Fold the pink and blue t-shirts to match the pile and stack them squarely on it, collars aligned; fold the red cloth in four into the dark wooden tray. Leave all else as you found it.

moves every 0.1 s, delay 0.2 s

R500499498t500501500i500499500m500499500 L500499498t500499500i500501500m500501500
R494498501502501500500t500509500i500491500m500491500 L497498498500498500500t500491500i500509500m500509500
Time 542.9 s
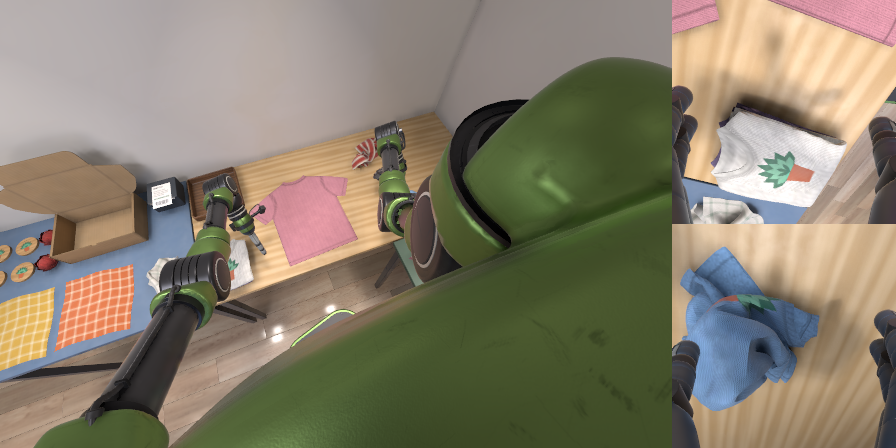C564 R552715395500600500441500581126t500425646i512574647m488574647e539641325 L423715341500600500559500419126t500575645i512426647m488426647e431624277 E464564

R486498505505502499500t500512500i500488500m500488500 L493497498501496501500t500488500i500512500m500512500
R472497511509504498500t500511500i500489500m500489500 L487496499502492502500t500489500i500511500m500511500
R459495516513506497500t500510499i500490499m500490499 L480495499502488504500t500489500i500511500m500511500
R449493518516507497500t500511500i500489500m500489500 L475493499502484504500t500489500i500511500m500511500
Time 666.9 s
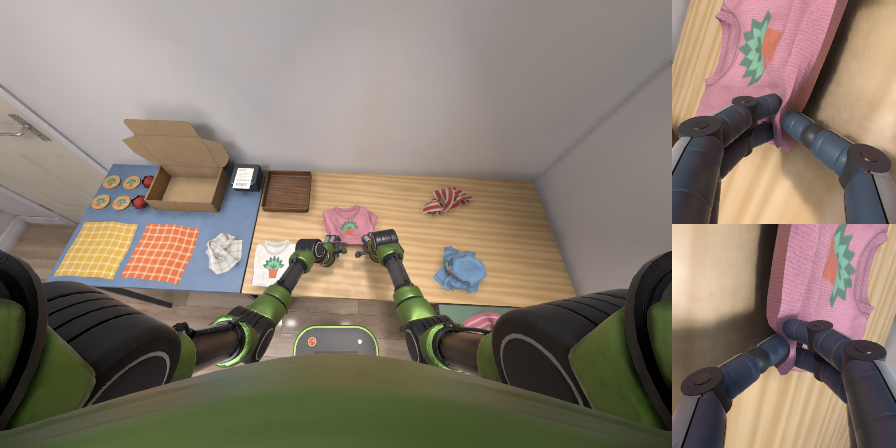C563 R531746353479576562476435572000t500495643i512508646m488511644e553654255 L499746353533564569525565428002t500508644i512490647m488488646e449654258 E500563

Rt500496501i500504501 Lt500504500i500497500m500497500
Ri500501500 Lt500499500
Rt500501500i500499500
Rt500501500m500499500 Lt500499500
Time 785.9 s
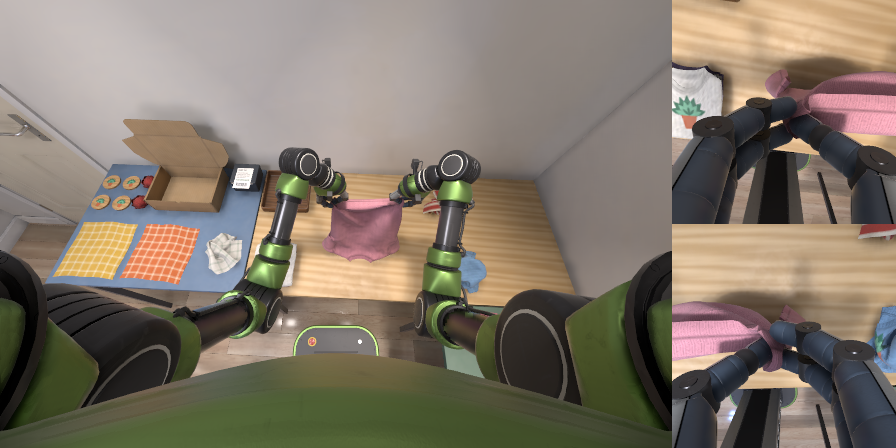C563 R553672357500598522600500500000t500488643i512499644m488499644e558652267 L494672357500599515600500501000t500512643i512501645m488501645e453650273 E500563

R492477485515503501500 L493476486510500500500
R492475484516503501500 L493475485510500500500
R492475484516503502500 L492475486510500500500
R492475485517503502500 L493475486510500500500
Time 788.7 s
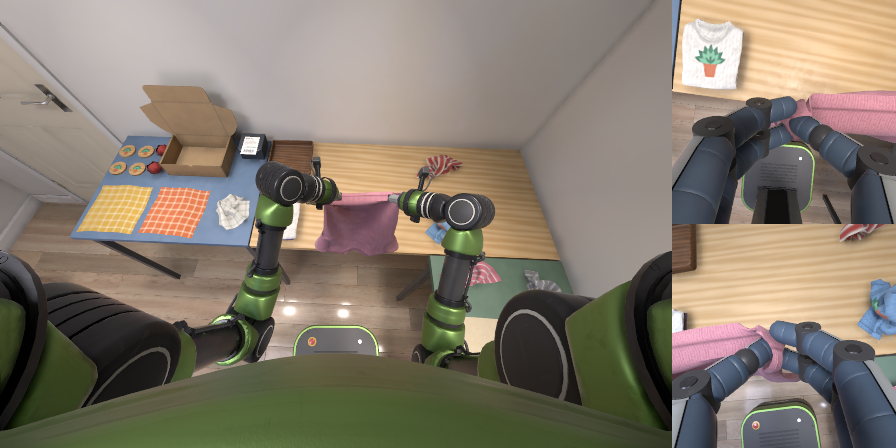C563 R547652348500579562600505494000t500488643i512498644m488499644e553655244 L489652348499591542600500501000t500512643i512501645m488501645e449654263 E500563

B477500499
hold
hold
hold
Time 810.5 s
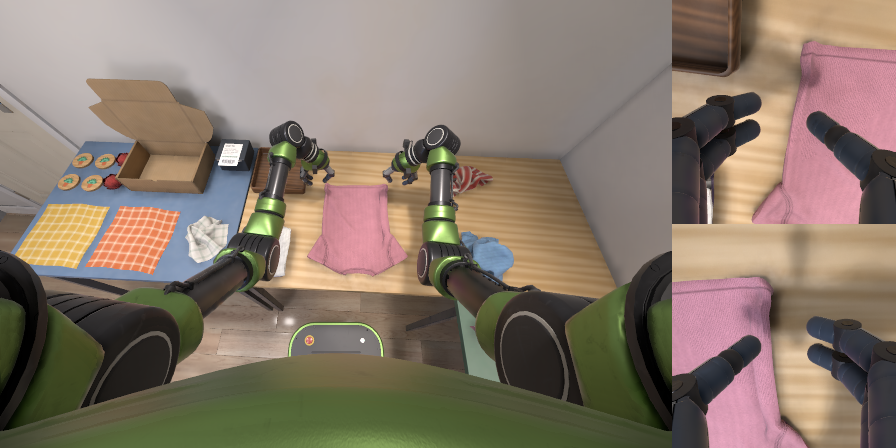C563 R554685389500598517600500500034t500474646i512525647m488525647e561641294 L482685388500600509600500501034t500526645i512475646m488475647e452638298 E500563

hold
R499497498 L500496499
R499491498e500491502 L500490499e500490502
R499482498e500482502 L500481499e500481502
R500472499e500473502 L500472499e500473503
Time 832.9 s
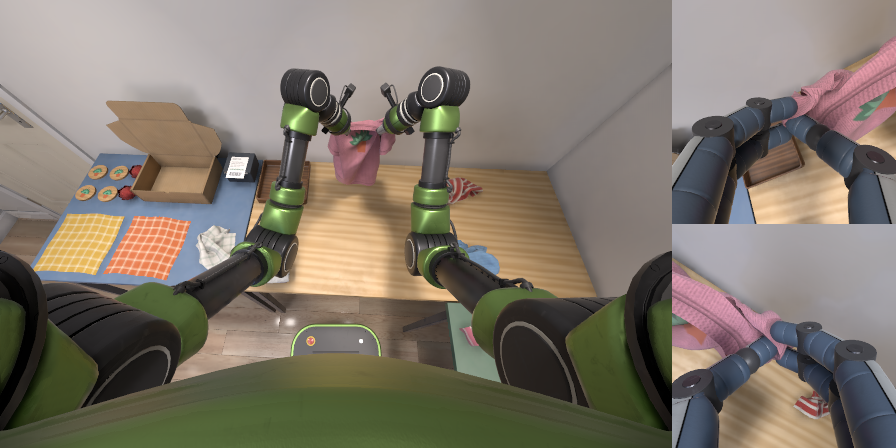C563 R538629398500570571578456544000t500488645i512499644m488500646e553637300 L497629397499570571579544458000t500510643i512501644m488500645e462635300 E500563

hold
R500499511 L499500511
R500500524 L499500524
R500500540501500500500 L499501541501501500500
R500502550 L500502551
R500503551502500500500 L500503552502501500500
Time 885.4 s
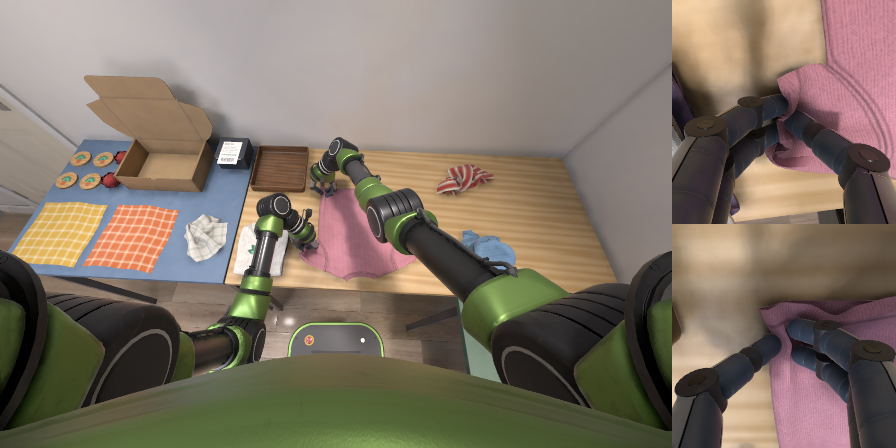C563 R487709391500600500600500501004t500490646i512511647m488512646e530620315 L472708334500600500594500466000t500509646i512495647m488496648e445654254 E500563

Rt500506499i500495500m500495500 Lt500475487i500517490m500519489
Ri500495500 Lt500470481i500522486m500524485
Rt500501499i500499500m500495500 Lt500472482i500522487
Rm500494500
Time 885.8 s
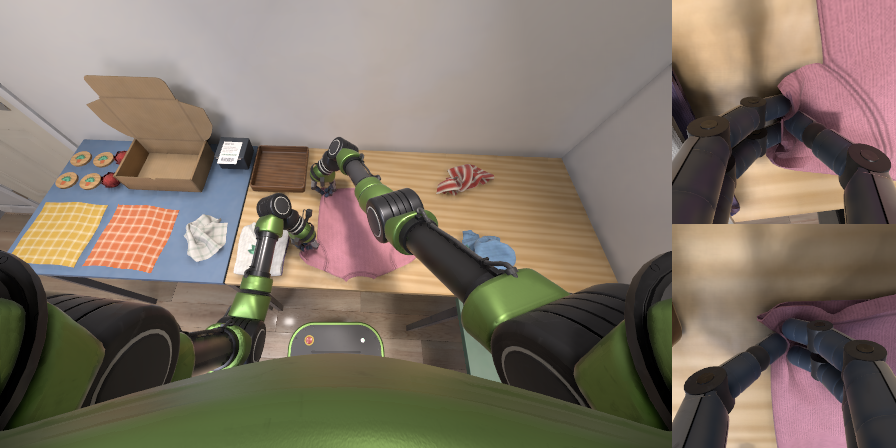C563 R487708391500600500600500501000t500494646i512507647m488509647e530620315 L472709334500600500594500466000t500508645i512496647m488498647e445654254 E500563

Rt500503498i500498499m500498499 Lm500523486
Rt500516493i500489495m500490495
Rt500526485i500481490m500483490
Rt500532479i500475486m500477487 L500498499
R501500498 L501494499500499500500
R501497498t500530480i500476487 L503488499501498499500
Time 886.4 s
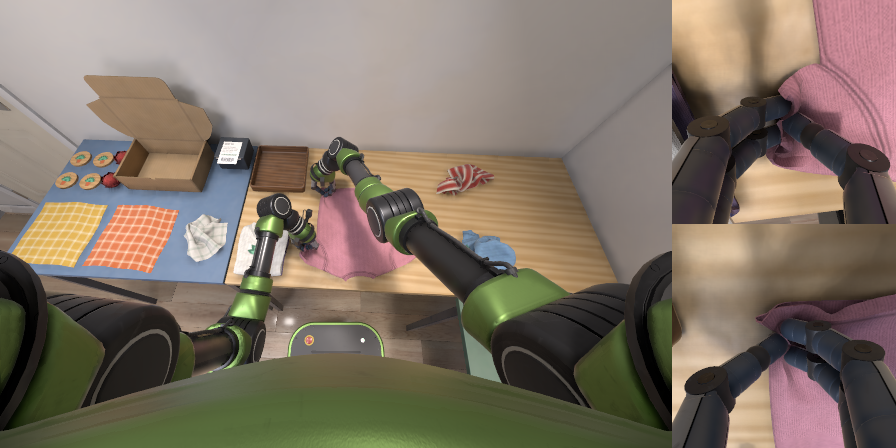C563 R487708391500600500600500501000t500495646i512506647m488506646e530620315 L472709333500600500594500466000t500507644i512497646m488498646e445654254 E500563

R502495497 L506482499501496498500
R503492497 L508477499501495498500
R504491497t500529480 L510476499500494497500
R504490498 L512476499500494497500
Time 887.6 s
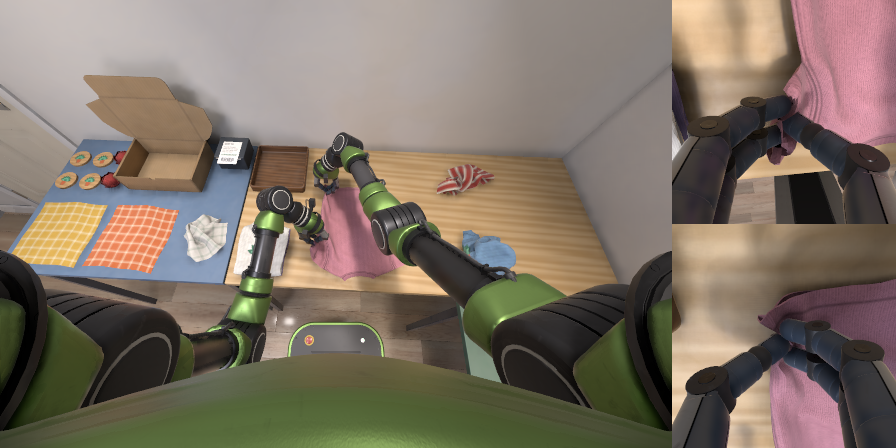C563 R490703390500600500600500501000t500496645i512506646m488506646e534626310 L482692333510600500598491483000t500506644i512497646m488498646e445655252 E500563

R510495499 L525492499499491494500
R511496499 L526493499499491495500
R510497499 L526495499499492495500
R510498499 L526498499499492494500
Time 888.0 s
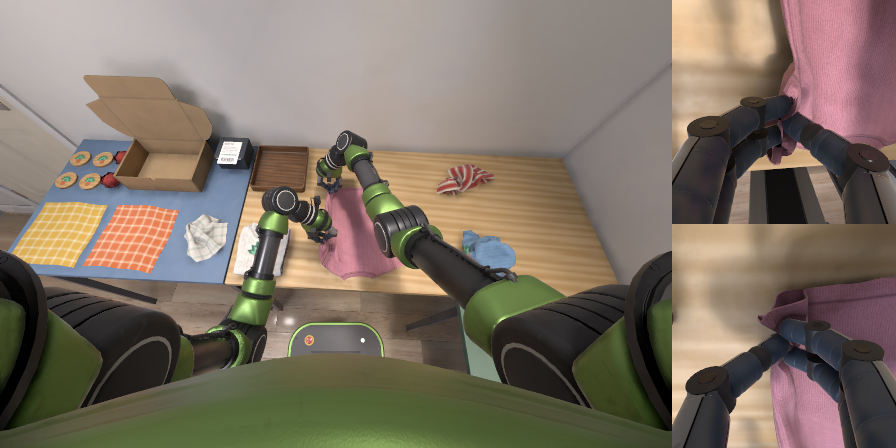C563 R493701390500600500600500501000t500496645i512506646m488506646e535627309 L490689333516599500598484492000t500506644i512496646m488498646e446655252 E500563

R510500499 L526501499498492494500
R510501499 L526504499498492494500
R511502498 L526506499498492494500
R510503498 L525509499499493494500
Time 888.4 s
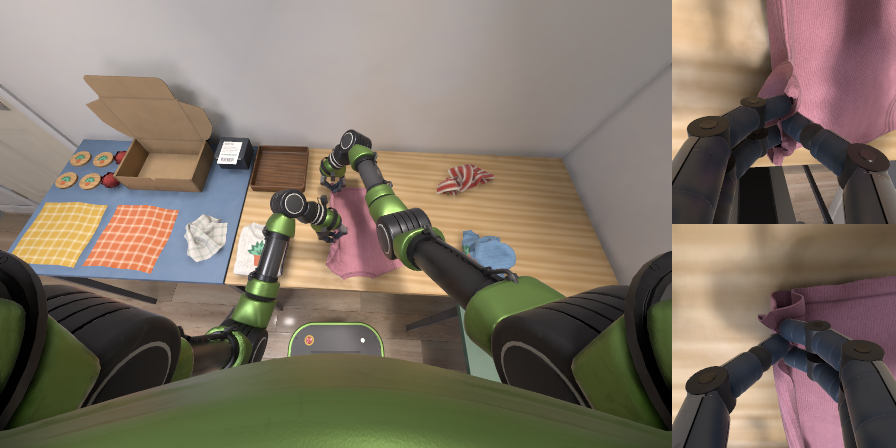C563 R496701390500600500600500501000t500496645i512506646m488506646e537629308 L498688333521598500598479502000t500506644i512496646m488499646e446655251 E500563

R509504498 L524510499499493494500
R508504499 L522512499499493495500
R507504499 L520515499498493495500
R507505499 L519518499498493496500
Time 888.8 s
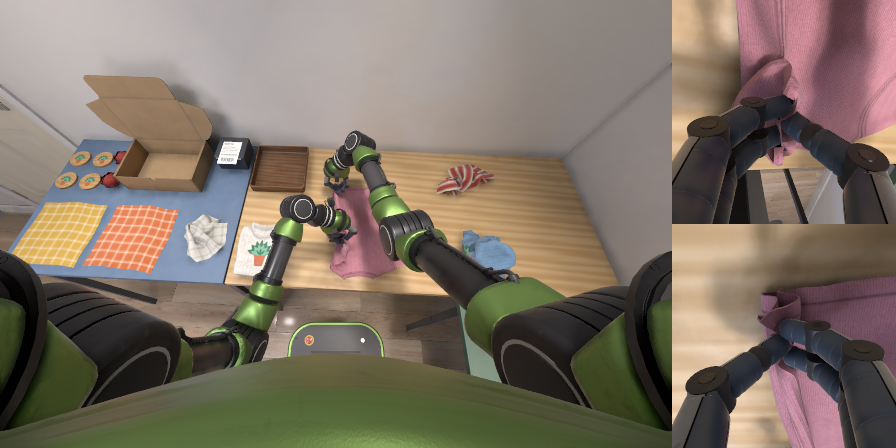C563 R499702390500600500600500501000t500496645i512506646m488506646e538629308 L507690333527596500596473510000t500506644i512496646m488499646e446655251 E500563

R506506499 L517520499498494496500
R505507499 L515521499498494497500
R504507499 L513522499498494497500
R503507499 L511521499499494499500
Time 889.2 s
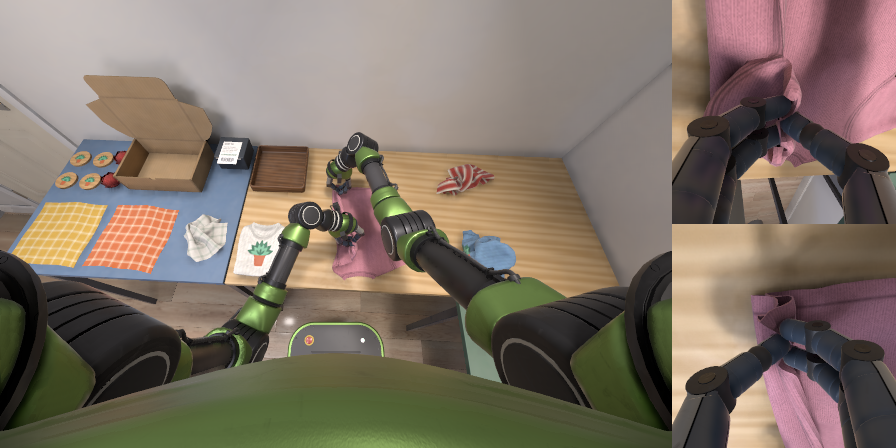C563 R502704390500600500600500501000t500496645i512506646m488506646e539630308 L513696333532595500593469518000t500506644i512496646m488499646e446655250 E500563

R502507499 L508518499499495499500
R501505499 L505513499
hold
L501503499500499500500
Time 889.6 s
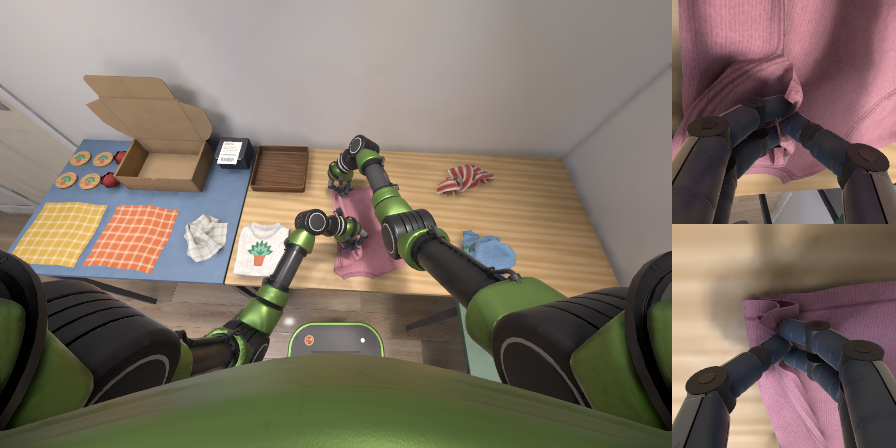C563 R503706390500600500600500501000t500496645i512506646m488506646e540629308 L517703333534594500591467524000t500506644i512496646m488499646e446655250 E500563

hold
hold
hold
R502499499
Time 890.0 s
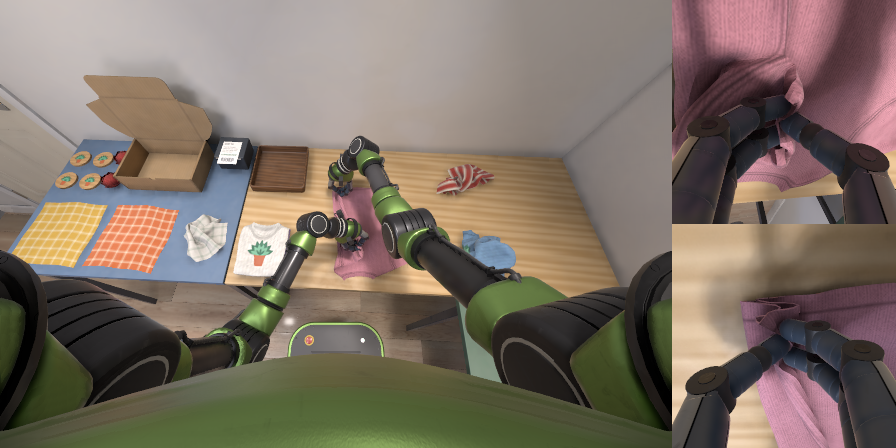C563 R503707390500600500600500501000t500496645i512506646m488506646e540629309 L518705333534594500591467526000t500506644i512496646m488499646e446655250 E500563

R504498499 L499500499
R505498499500501500500
R505497499 L499501499
R505497499 L499501499
R505497499
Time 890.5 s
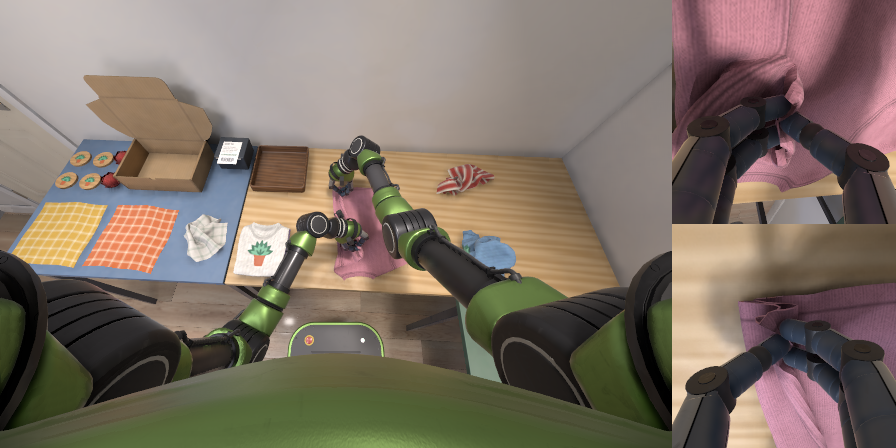C563 R504707390500600500600500501000t500496645i512506646m488506646e540629309 L518705333534594500591467526000t500506644i512496646m488499646e446655250 E500563

L499500499
hold
R501499499
hold
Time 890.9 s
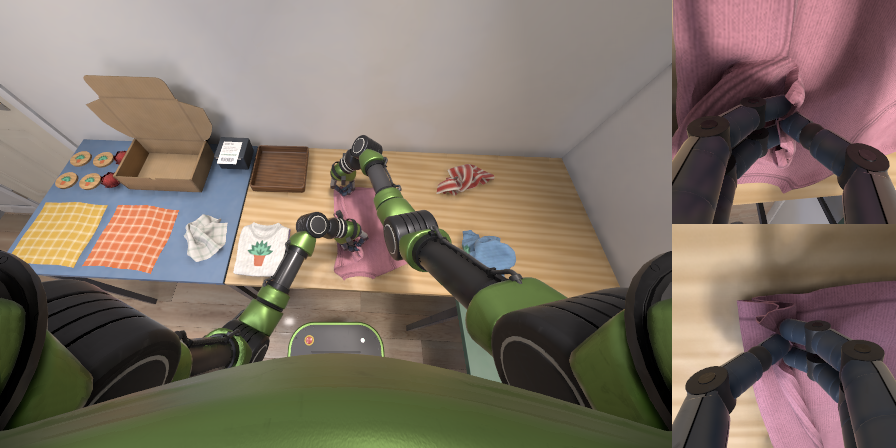C563 R505706390500600500600500500000t500496645i512506646m488506646e541630308 L517705333534594500591467526000t500506644i512496646m488499646e446655250 E500563

hold
R500498500t500525483i500480489m500481490 Lt500478487i500518490m500519489
R500498500500499500500t500508493i500494496m500495496 Lt500493495i500504496m500503496
R501498500t500488499i500511500m500511500 L501500499t500511501i500487500m500485500
R502499499t500481501i500517501m500517501 L502500499t500518502i500483501m500485500
R504499499t500479501i500520501m500519502 L503500499t500521503i500480501m500479501
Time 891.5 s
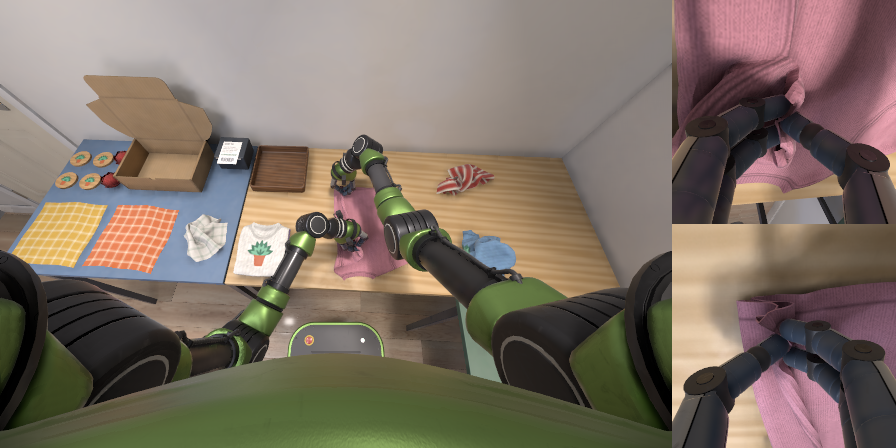C563 R505706391500600500600500500000t500495644i512506646m488506645e541629308 L517705333534594500591467526000t500506643i512495646m488498646e446655250 E500563

R504499499t500487501i500512501m500511501 L504499499t500513502i500488501m500486501
R505498499t500496500i500504500 L505499499t500504500i500495500m500492500
R505498499 L505498499m500498500
R505498499 L505499499t500499500
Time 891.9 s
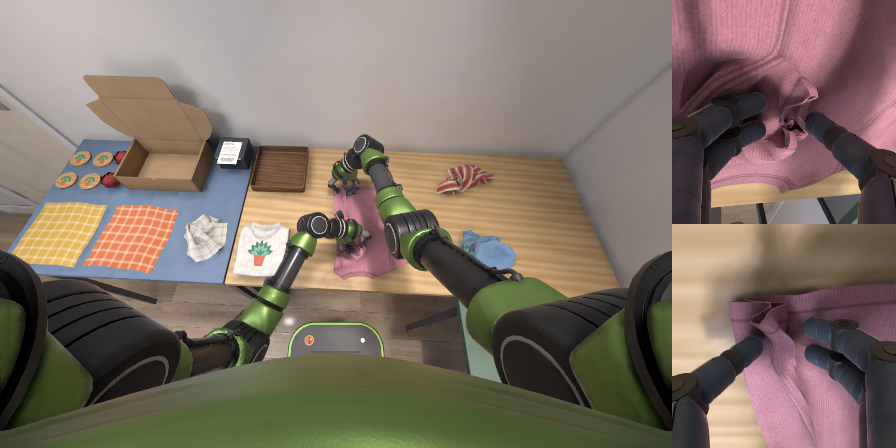C563 R506706391500600500600500501031t500475645i512524647m488523647e541629308 L518705333534594500591467526030t500525646i512477647m488478647e446655250 E500563

R505499499m500499500 L504499499
R505498499 L505499499
R506498499 L506498499
R508498499 L508497499
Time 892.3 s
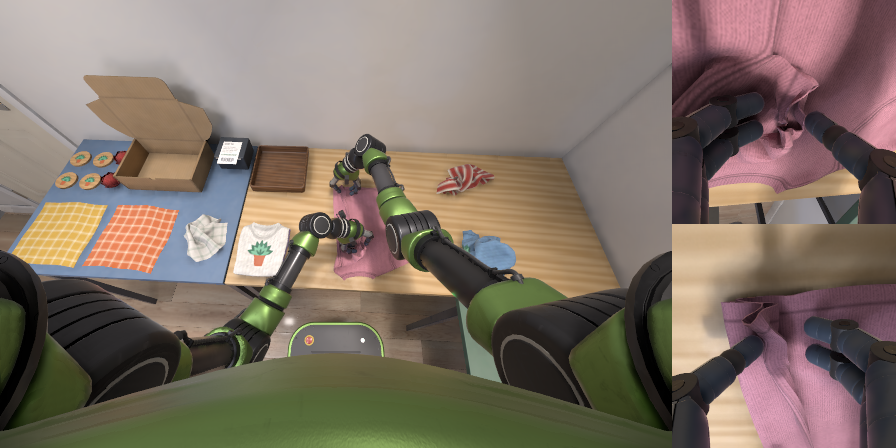C563 R508706391500600500600500501030t500476645i512523647m488523646e542630308 L520705333534594500591467526030t500524645i512477647m488477646e447655251 E500563

R510497499 L509497499
R512496498 L511496499
R513495498 L511494499
R514492498 L511489499
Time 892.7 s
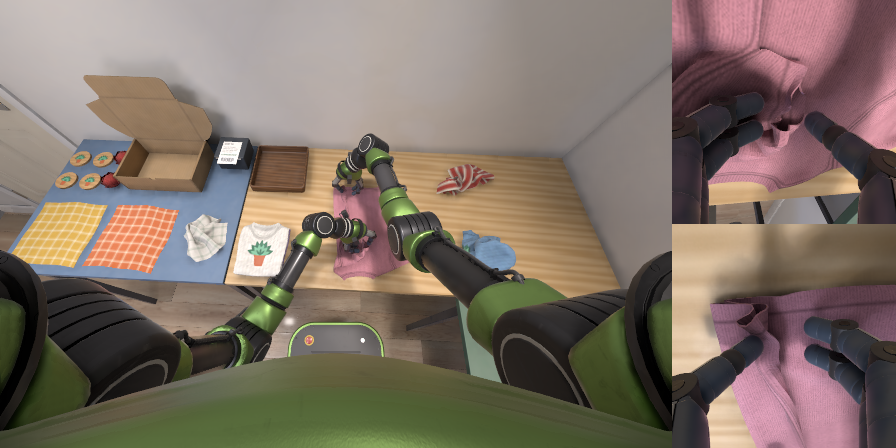C563 R510705391500600500600500501030t500476645i512523647m488523646e543630308 L522705333534594500591467526030t500524646i512477647m488477646e447655251 E500563

R514488499 L509484499
R514480499 L503478499
R514474499 L497473499
R517469499 L489469499
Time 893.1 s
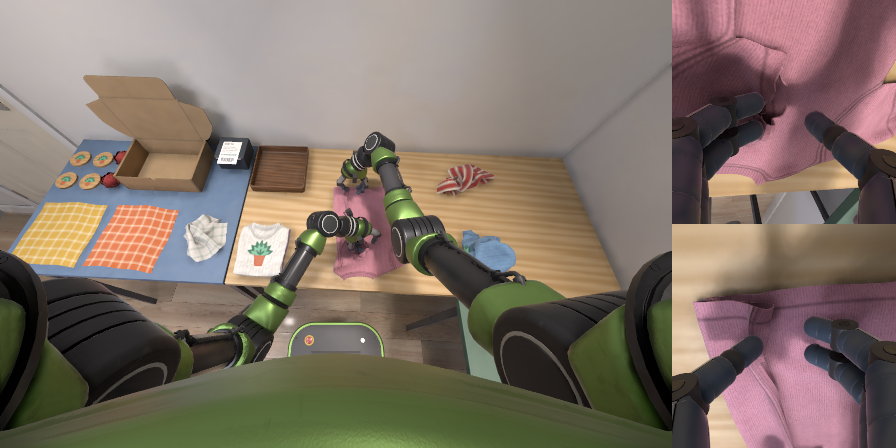C563 R515703391500600500600500501030t500476645i512523647m488523646e545632306 L525701333534594500591467526030t500524646i512477647m488477646e448654253 E500563

R519468499 L484469499
R515475499 L486477499
hold
hold
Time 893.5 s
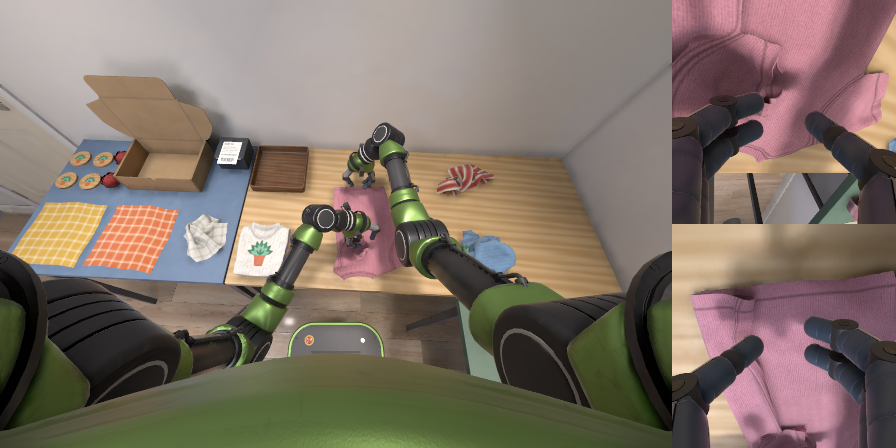C563 R520693391500600500600500501030t500476645i512523647m488523646e547633305 L522692333534594500591467526030t500524646i512477647m488477646e448654252 E500563

hold
hold
hold
L500499499
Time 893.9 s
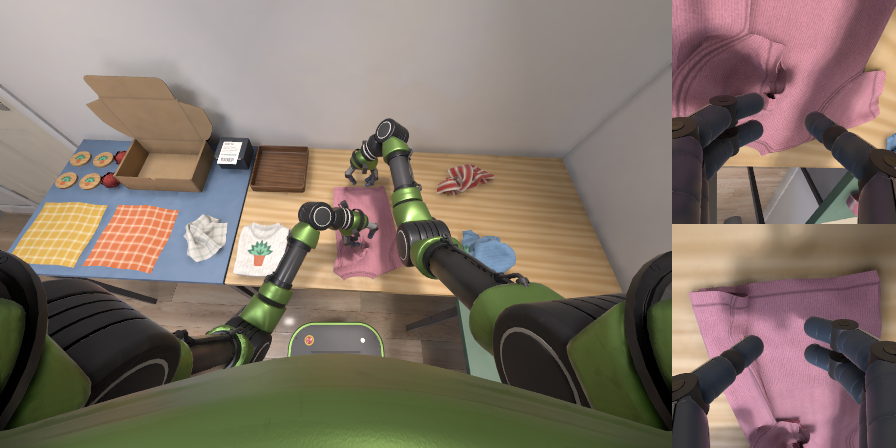C563 R522691391500600500600500501030t500476645i512523647m488523646e548634305 L521690333534594500591467526030t500524646i512477647m488477646e447655252 E500563

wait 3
R502499497t500502500i500498500m500499500 L491498501500500501500t500503500i500497500m500497500
R506498494500499500500t500505499i500495499m500496499 L481497504500500502500
R511497489500498500500t500502500i500498500m500498500 L467495508500500504500
R513497485t500499500i500501500m500501500 L458494512500500506500
R513497482501497500500m500502501 L452494516500500508500
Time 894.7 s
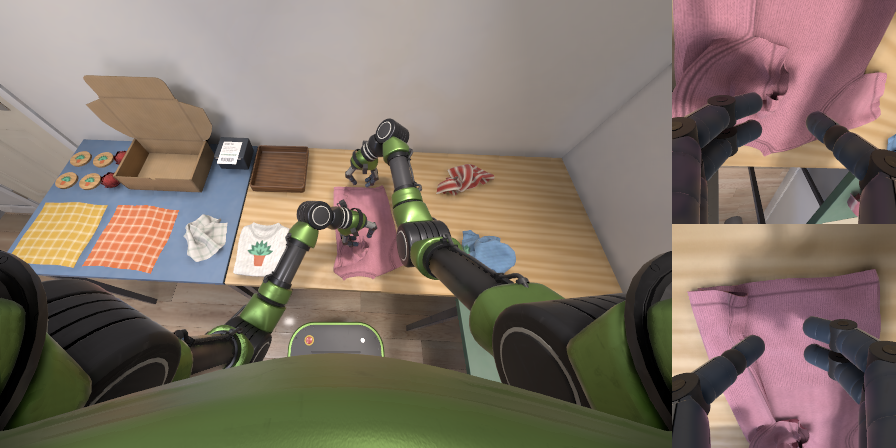C563 R522691390500600500600500501027t500477645i512522646m488522646e548634304 L519690334533594500591468526034t500526646i512475647m488475646e447655251 E500563

R512497480i500501500 L452494520500500508500
R510498478501496500500 L454496523500499508500
R507499477500496500500 L457497526500499508500
R503500474501494500500 L459499529500499508500
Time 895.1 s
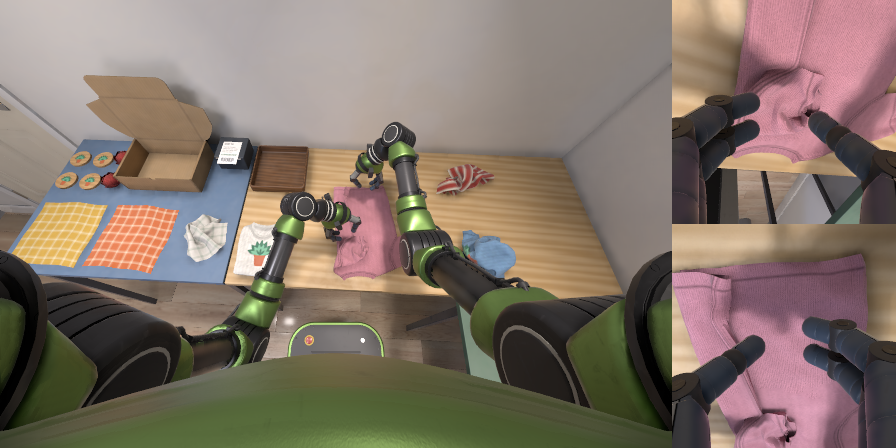C563 R526690385500600501600500504028t500477645i512522646m488522647e550638299 L505688339527596500593474526036t500527646i512474647m488474646e447654253 E500563

R500500473502493500500 L460500533500499508500
R496500471503492500500 L461501537500499508500
R493501470503492500500 L462502540500499508500
R491502468503491499500 L465503542500498508500
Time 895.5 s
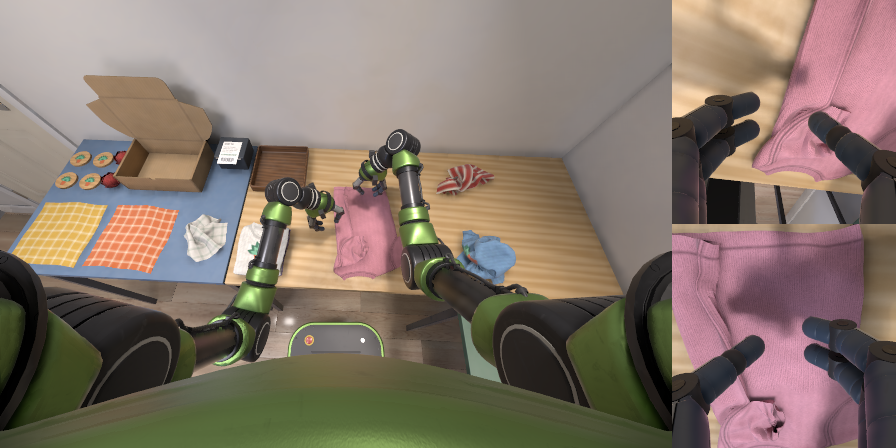C563 R528690378500600502600500509029t500477645i512522646m488522647e551642292 L491688348519598500594482527036t500527646i512474647m488474646e447654259 E500563

R489502468503491499500 L469504544500498507500
R489502469502491500500 L475504546500498507500
R488502469502491500500 L481504547500499507500
R487503470502491501500 L486505549500499506500
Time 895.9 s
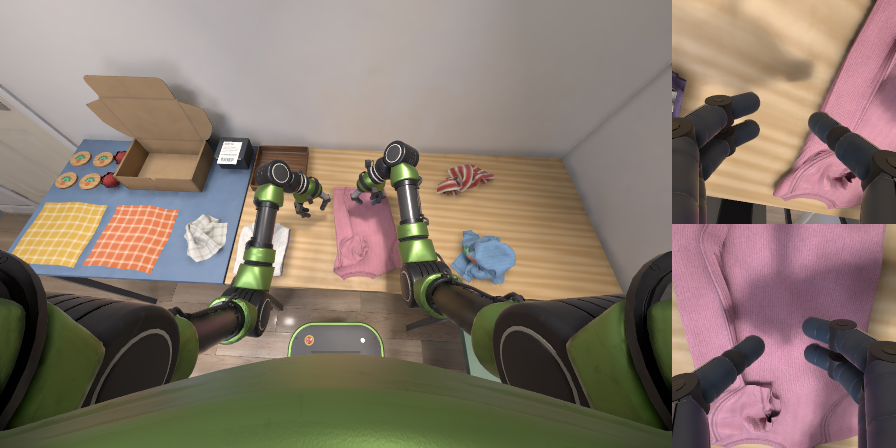C563 R526691368500600506598499519029t500477645i512522646m488522647e551647283 L479689361511599500595490529036t500527646i512474647m488474646e447651271 E500563

R486504470501490501500 L491506550501499505500
R484505471501489501500 L495506551501499504500
R483505472501489501500 L498506550501499503500
R484505476501490501500 L501506544501499503500
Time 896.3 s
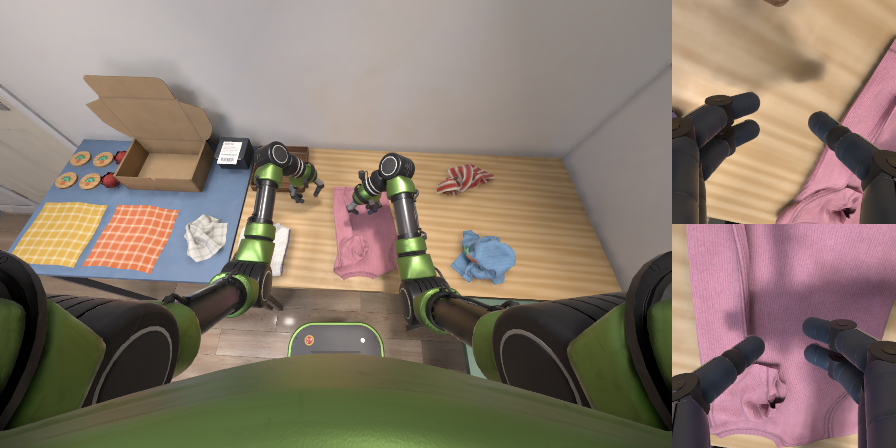C563 R522692359499600508596499529029t500477645i512522646m488522647e551650275 L473691377504600499595496530036t500527646i512474647m488474646e447645286 E500563

R487504480500492501500 L503505535501499502500
R492502488 L503503521
R496501493 L502500510
hold
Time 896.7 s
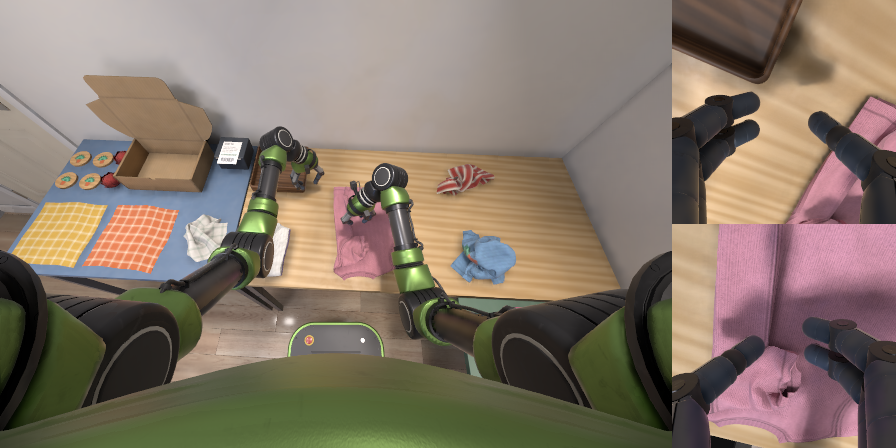C563 R517693351497600509592499539029t500477645i512522646m488522647e550652269 L473693392501600500595499531036t500527646i512474647m488474646e449637300 E500563

hold
L500499499
R500499499
B500499496
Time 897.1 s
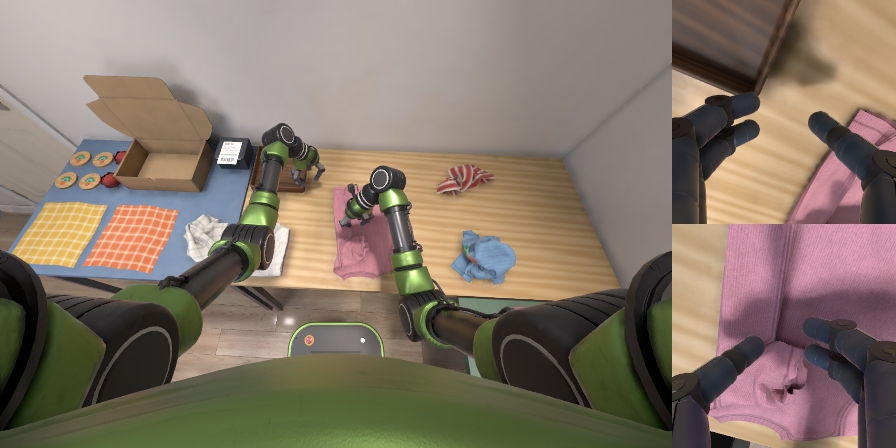C563 R515694349496600508591500541029t500477645i512522646m488522647e550652268 L474693395500600500595500532036t500527646i512474647m488474646e449635303 E500563

B500496484
B500492466
B499488449
B499485438
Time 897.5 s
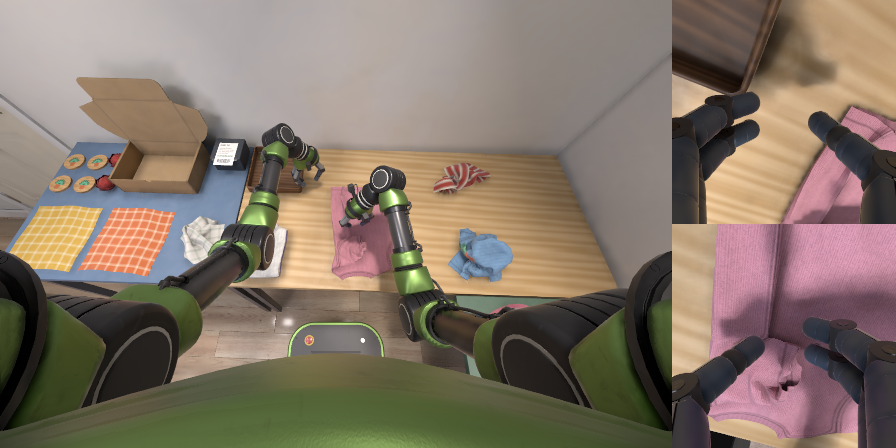C563 R516694349497600508591500541029t500477645i512522646m488522647e550652269 L474694395501600500595499532036t500527646i512474647m488474646e449635302 E500563

B499484431
B499484431
B499485436
B499487447
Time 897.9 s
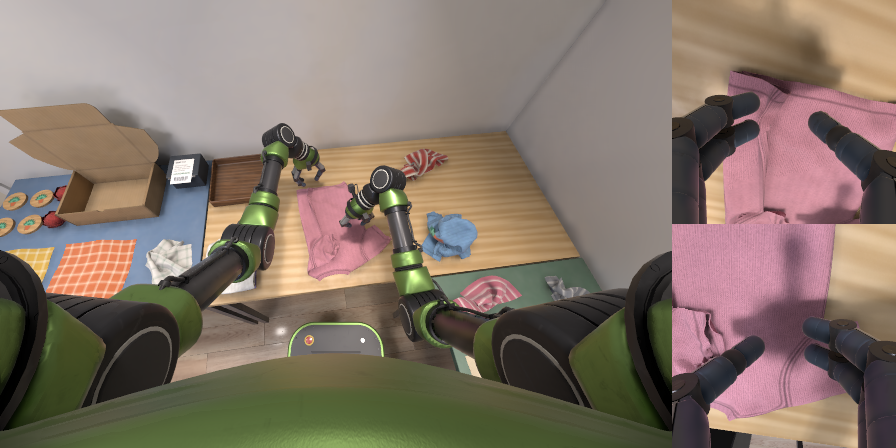C563 R515694349496600508591500541029t500477645i512522646m488522647e548652269 L473693395500600500595500532036t500527646i512474647m488474646e446635301 E500563

B499491461
B499496479
hold
hold
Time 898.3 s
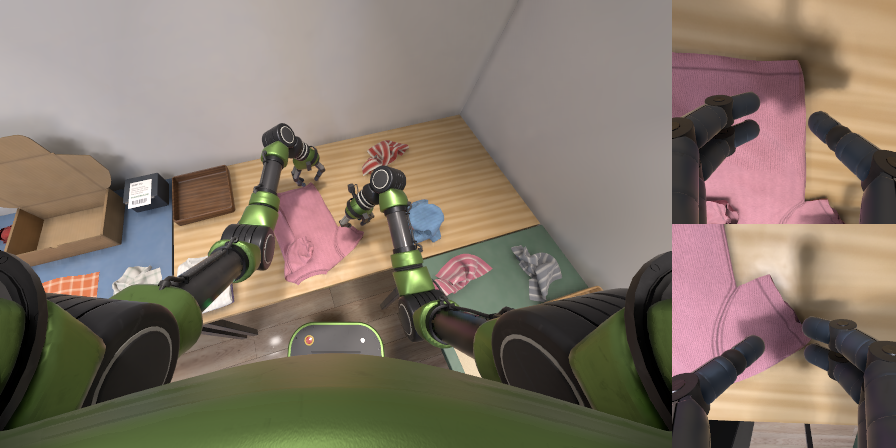C563 R515694349496600508591500541029t500477645i512522646m488522647e548652268 L473693395500600500595500532036t500527646i512474647m488474646e447635302 E500563

hold
hold
hold
R502504499499498499500 L503502500
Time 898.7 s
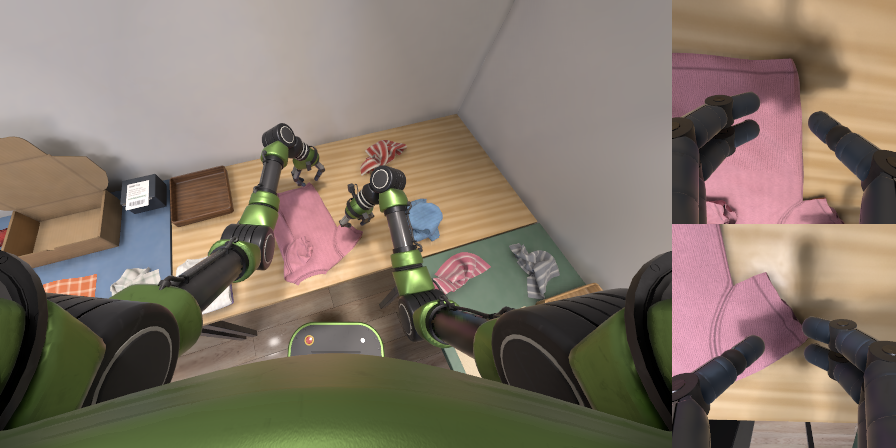C563 R516694349496600508591500541029t500477645i512522646m488522647e551652268 L474694395501600500595499532036t500527646i512474647m488474646e450635303 E500563

R501510500497496499500 L504507502500499500500
R501517501495493497500 L506514504500498501500
R501523501493491497500 L507520505500497501500
R502526501494491497500 L507525504
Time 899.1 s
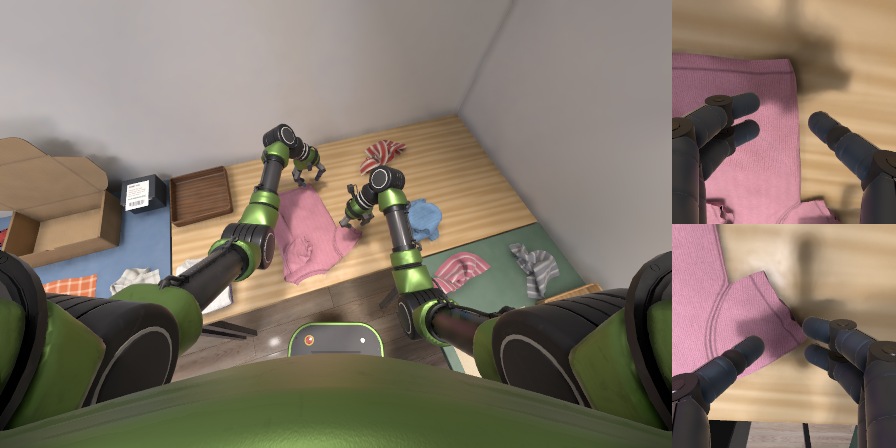C563 R515696350497600507590500543029t500477645i512522646m488522647e550652269 L474695395500600500595500532036t500527646i512474647m488474646e449635303 E500563

R502526501496493498500 L505526503500498500500
R502521500499495499500 L504523501
R501516499500497500500 L502518499
L501511499
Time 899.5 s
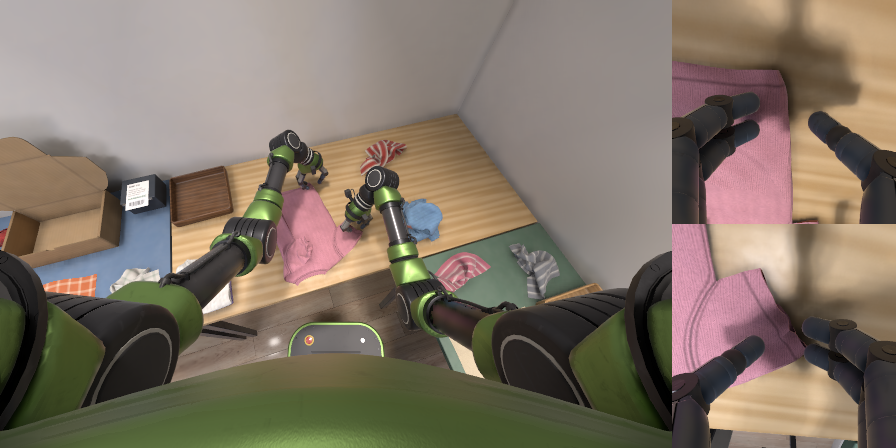C563 R516704350500600500586500551029t500477645i512522646m488522647e549650274 L476703397500600500594501534036t500527646i512474647m488474646e451632305 E500563

hold
R500501499 L500501499
hold
hold
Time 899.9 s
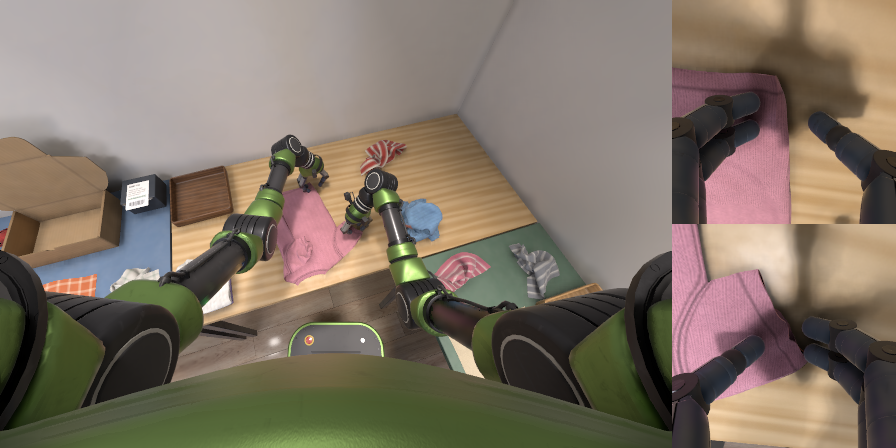C563 R516707350500600500585500553029t500477645i512522646m488522647e549650274 L477707397500600500594500535036t500527646i512474647m488474646e451631307 E500563

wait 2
R500500499 L500501499
R500501499 L500502499
L500503499
L500502499
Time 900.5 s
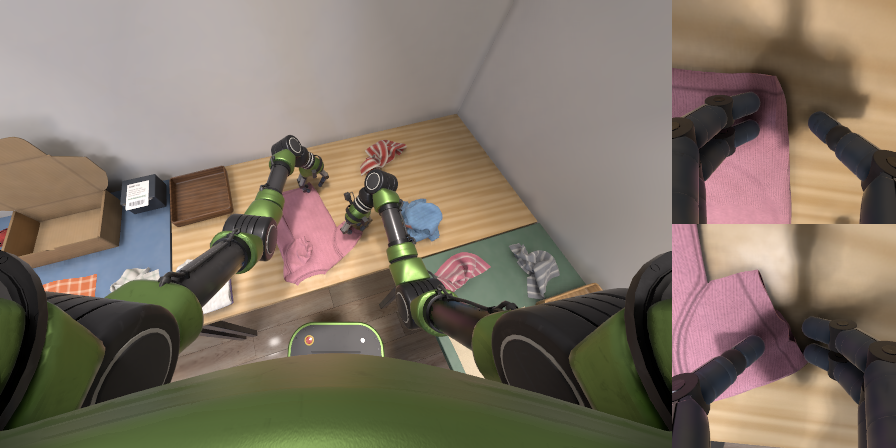C563 R516707350500600500585500553029t500477645i512522646m488522647e549650274 L477707397500600500594500535036t500527646i512474647m488474646e451631307 E500563

R500500499 L500503498
R500501499 L500503498
L500503498
L500503498
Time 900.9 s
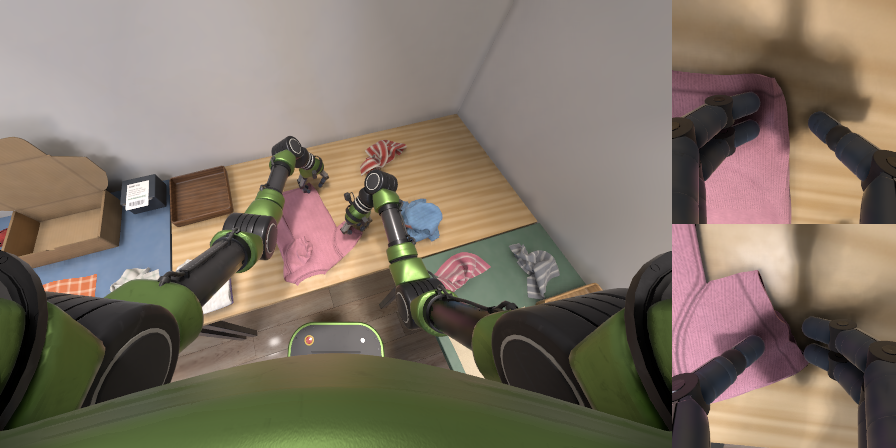C563 R516708350500600500585500553029t500477645i512522646m488522647e549650274 L477708397500600500594500535036t500527646i512474647m488474646e451631307 E500563

hold
R500501500 Lm500499501
hold
hold
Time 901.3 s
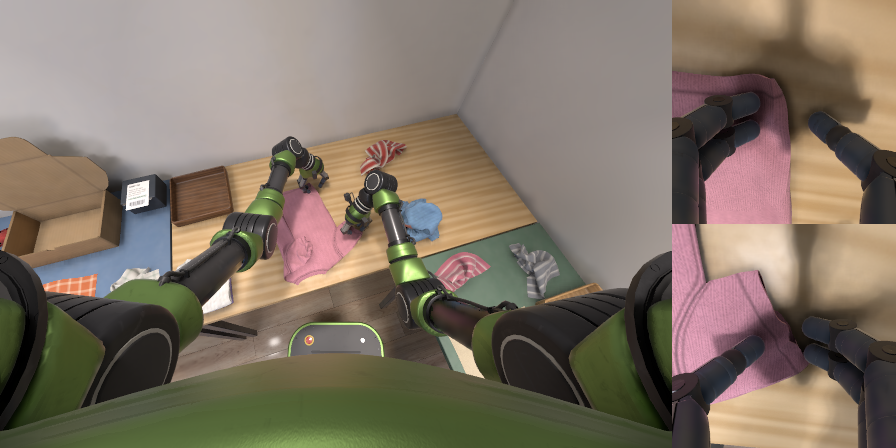C563 R516708350500600500585500553029t500477645i512522646m488522647e549650275 L476708397499600500594501535036t500527646i512474646m488475646e451631308 E500563

L500502498i500500501
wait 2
R500500499 Lm500498501
R500501499
hold
R500501499
R500501499
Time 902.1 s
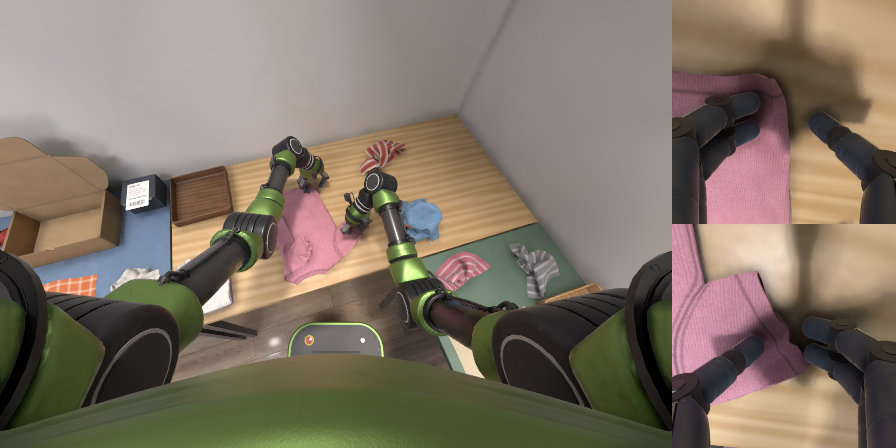C563 R516708350500600500585500553029t500477645i512522646m488522647e549650275 L477708397499600500594501535036t500527646i512474647m488474647e451631308 E500563

Rt500500501
hold
hold
R500502499
hold
hold
R501501500
hold
Lm500497501
R500501499
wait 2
Rt500506500i500495500m500494500 Lt500495500i500505500m500504500
R499501498 L498502498m500505500
R498501498m500494500 L497502497t500495500i500505500m500505500
